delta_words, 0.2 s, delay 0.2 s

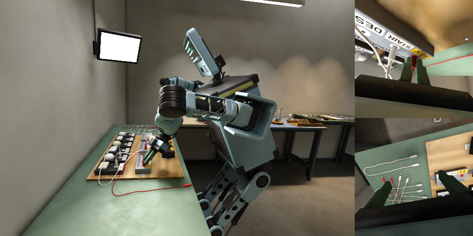R -100 224 1430, 0 100 0, 14 0 -99, 110. L -135 391 783, -53 74 -41, 61 0 -79, 11. Base. Camera 443, 1 21 98, 100 -5 0

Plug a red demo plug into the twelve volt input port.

R left 2 tipaway 0 L down 8 tipaway 1 tipright 2 close 10 B500500500
